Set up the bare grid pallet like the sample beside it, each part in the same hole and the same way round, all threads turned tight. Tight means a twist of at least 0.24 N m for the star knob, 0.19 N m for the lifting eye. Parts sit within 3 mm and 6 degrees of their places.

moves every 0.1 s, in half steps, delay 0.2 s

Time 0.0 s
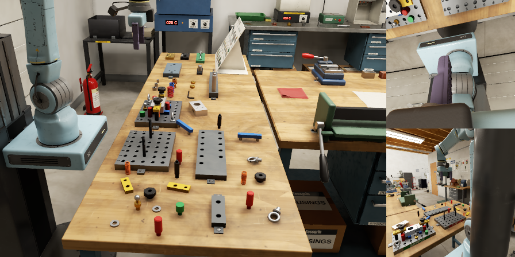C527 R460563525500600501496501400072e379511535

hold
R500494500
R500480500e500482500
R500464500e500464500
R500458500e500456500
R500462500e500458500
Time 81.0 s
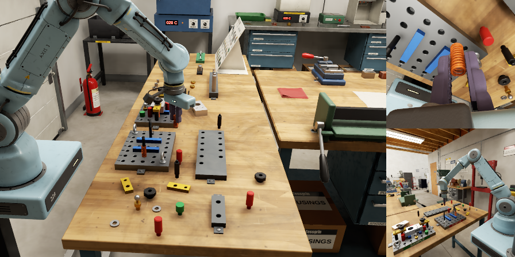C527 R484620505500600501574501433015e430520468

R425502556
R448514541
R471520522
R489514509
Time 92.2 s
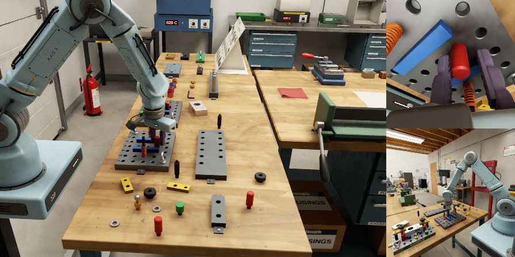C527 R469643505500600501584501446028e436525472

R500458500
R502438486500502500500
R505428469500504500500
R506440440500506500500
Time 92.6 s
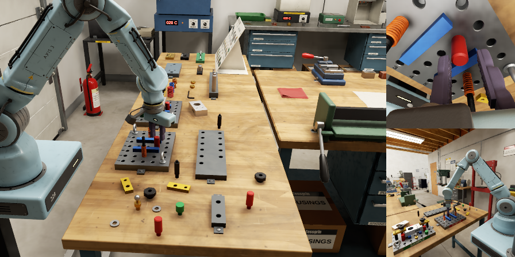C527 R469637505500600501584501446028e433523471

R510462413500506500500
R512480399
R513486395499504501500
R512492396499504501500
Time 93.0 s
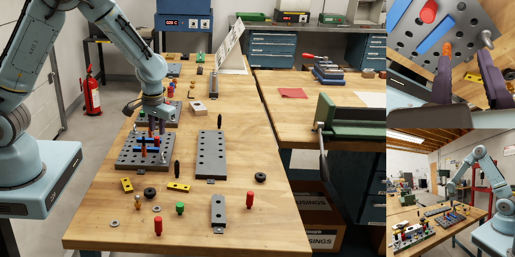C527 R471625491500600501582501443028e424516462

R513496395500504500500
R513500395500504500500
R512502396500504500500
R512504396
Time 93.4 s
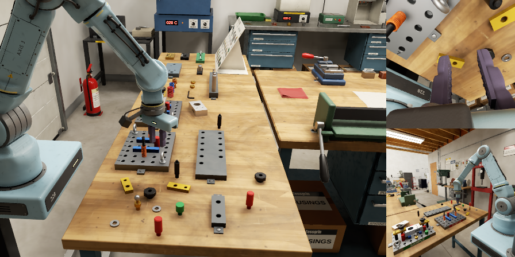C527 R474624465500600501580501440028e420514448

R512504393500504500500
R512508396
R512510396499504499500
R512514396
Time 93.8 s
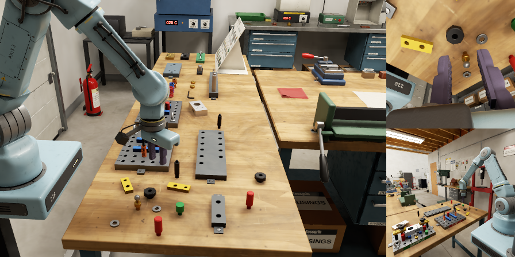C527 R476625445500600501579501438028e420515440

R513516395500504500500
R512522399499506501500
R512528402499506501500
R510536425500504500500
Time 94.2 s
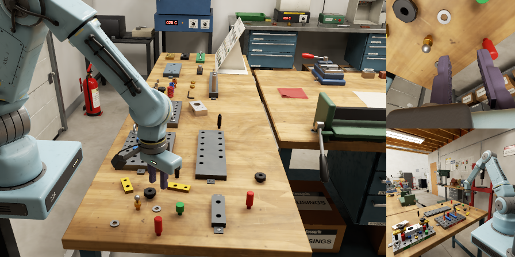C527 R479628423500600501577501436028e421519429

R505542450500506500500
R502530477499504499500
R500512494
hold
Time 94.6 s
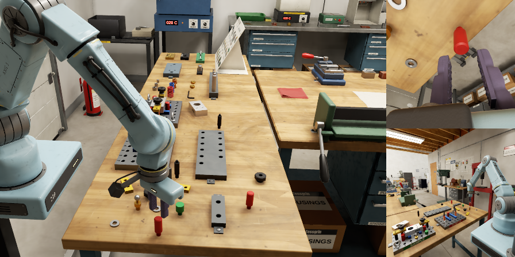C527 R481636408499600501574501433028e425526420

hold
R501508501
R500518503501500499500
R499528501
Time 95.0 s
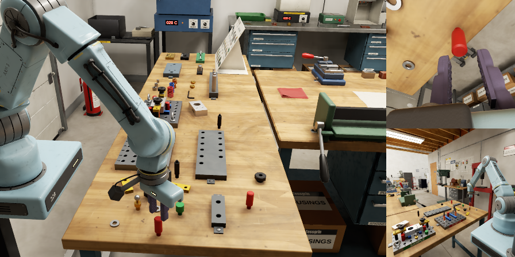C527 R481637408500600500574500433028e426526419

R500534500
R501530499
R501522499
R500512500
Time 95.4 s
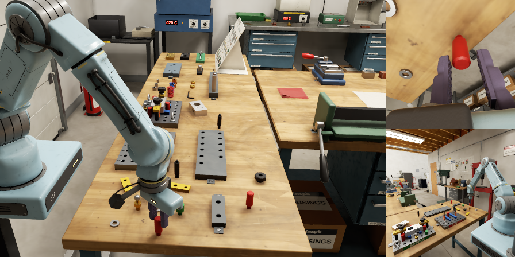C527 R481643408500600501574501433028e428529418

hold
hold
hold
R500500500500500500486
hold
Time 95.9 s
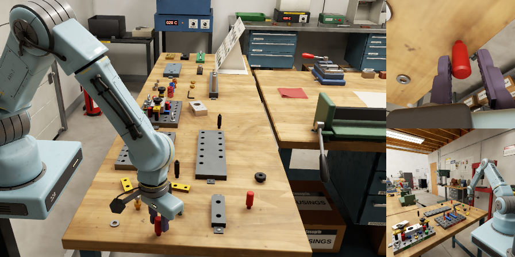C527 R481645408500600501574500433028e430531417

hold
hold
R497490506
R495470514500500500495
